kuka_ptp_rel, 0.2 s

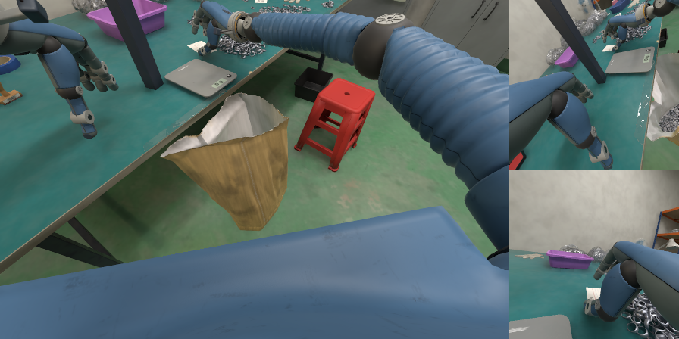R joints 88 11 77 44 -48 -2 -10, 1048 46 797, 41 56 -72, 81 15 57, 40, tips 27 30 195, 26 123 199, 11 70 119, -19 65 106. L joints 168 3 -2 129 -9 -1 5, 582 288 855, 0 0 -100, -100 0 0, 154, tips 26 17 196, 37 -167 198, 7 -168 200, -22 -169 194. Torso joints 14. Camera 91 -12 1169, 58 -11 -81, -18 -98 0

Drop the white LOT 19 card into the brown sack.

R: PTP_REL {A1 -0.02, A2 -0.01, A3 0.06, A4 -0.02, A5 -0.06, A6 -0.02, A7 0.01}
R: GRIP(47.7)
